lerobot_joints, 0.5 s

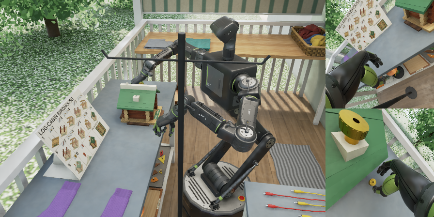R joints 99 94 -109 119 58 -53 49, 413 -438 73, 0 2 -100, 98 -22 -1, 42, tips 15 18 124, 24 75 125, 6 75 125, -10 40 66, -21 39 59. L joints 69 50 -64 121 61 -75 33, 463 132 131, 3 3 -100, -84 54 -1, 37, tips 15 -21 124, 24 -73 125, 7 -73 125, -10 -40 66, -21 -39 60. Torso joints 386. Base. Camera 881 1113 942, -33 -78 -53, -92 40 -3
{"right_j1.pos": 98.9, "right_j2.pos": 94.1, "right_j3.pos": -109.5, "right_j4.pos": 118.7, "right_j5.pos": 57.8, "right_j6.pos": -53.2, "right_j7.pos": 48.9, "right_grip.pos": 44, "right_thumb_x.pos": 15.2, "right_thumb_y.pos": 18.0, "right_thumb_z.pos": 124.4, "right_index_x.pos": 24.1, "right_index_y.pos": 74.9, "right_index_z.pos": 124.9, "right_middle_x.pos": 6.3, "right_middle_y.pos": 75.0, "right_middle_z.pos": 124.9, "right_ring_x.pos": -9.8, "right_ring_y.pos": 40.1, "right_ring_z.pos": 66.1, "right_little_x.pos": -21.4, "right_little_y.pos": 38.7, "right_little_z.pos": 59.5, "left_j1.pos": 68.8, "left_j2.pos": 49.7, "left_j3.pos": -63.9, "left_j4.pos": 120.5, "left_j5.pos": 60.8, "left_j6.pos": -74.6, "left_j7.pos": 33.2, "left_grip.pos": 39, "left_thumb_x.pos": 15.4, "left_thumb_y.pos": -21.1, "left_thumb_z.pos": 123.9, "left_index_x.pos": 23.8, "left_index_y.pos": -73.1, "left_index_z.pos": 125.2, "left_middle_x.pos": 6.5, "left_middle_y.pos": -73.3, "left_middle_z.pos": 125.0, "left_ring_x.pos": -10.2, "left_ring_y.pos": -40.4, "left_ring_z.pos": 66.2, "left_little_x.pos": -21.2, "left_little_y.pos": -38.8, "left_little_z.pos": 59.5, "t1.pos": 385.7, "forward.pos": 0.0, "left.pos": 0.0, "turn_left.pos": 0.0}

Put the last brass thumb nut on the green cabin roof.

{"right_j1.pos": 94.2, "right_j2.pos": 92.5, "right_j3.pos": -113.1, "right_j4.pos": 116.5, "right_j5.pos": 51.3, "right_j6.pos": -46.4, "right_j7.pos": 53.9, "right_grip.pos": 44, "right_thumb_x.pos": 15.4, "right_thumb_y.pos": 17.9, "right_thumb_z.pos": 124.4, "right_index_x.pos": 24.1, "right_index_y.pos": 75.0, "right_index_z.pos": 124.9, "right_middle_x.pos": 6.3, "right_middle_y.pos": 75.1, "right_middle_z.pos": 124.9, "right_ring_x.pos": -9.8, "right_ring_y.pos": 40.2, "right_ring_z.pos": 65.9, "right_little_x.pos": -21.0, "right_little_y.pos": 39.1, "right_little_z.pos": 59.5, "left_j1.pos": 68.8, "left_j2.pos": 49.7, "left_j3.pos": -63.8, "left_j4.pos": 120.5, "left_j5.pos": 60.8, "left_j6.pos": -74.6, "left_j7.pos": 33.2, "left_grip.pos": 39, "left_thumb_x.pos": 15.4, "left_thumb_y.pos": -21.1, "left_thumb_z.pos": 123.9, "left_index_x.pos": 23.8, "left_index_y.pos": -73.3, "left_index_z.pos": 125.1, "left_middle_x.pos": 6.6, "left_middle_y.pos": -73.3, "left_middle_z.pos": 124.9, "left_ring_x.pos": -10.3, "left_ring_y.pos": -40.4, "left_ring_z.pos": 65.4, "left_little_x.pos": -20.8, "left_little_y.pos": -38.8, "left_little_z.pos": 59.6, "t1.pos": 385.7, "forward.pos": 0.0, "left.pos": 0.1, "turn_left.pos": 0.0}
